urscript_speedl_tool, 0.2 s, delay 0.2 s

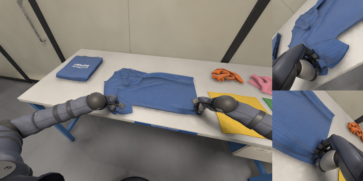R 359 541 374, 0 100 0, 20 0 98, 5, tips 17 43 119, 20 61 123, 4 66 123, -12 65 121, -28 67 110. L -128 541 384, 0 100 0, -20 0 -98, 4, tips 17 -45 118, 21 -61 122, 4 -67 123, -13 -69 122, -28 -71 109. Base. Head 12 45. Camera 1356, 0 71 71, 100 0 0

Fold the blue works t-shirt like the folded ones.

speedl(in_tool([-0.004, 0.011, 0.001, 0.00, 0.00, 0.00]), a=5) # right
rq_move(254) # right
set_thumb([0.001, -0.013, 0.009]) # right
set_index([0.000, 0.000, 0.000]) # right
set_middle([0.000, 0.000, 0.000]) # right
set_ring([0.000, -0.007, 0.000]) # right
set_little([-0.002, -0.007, 0.000]) # right
speedl(in_tool([0.002, -0.009, -0.004, 0.00, 0.00, 0.00]), a=5) # left
rq_move(248) # left
set_thumb([-0.001, 0.021, 0.009]) # left
set_index([0.002, -0.010, 0.001]) # left
set_middle([0.000, 0.001, 0.005]) # left
set_ring([0.000, 0.016, 0.000]) # left
set_little([0.000, 0.012, 0.000]) # left
set_base([0.000, 0.000, 0.00])
set_head([0.00, 0.00])
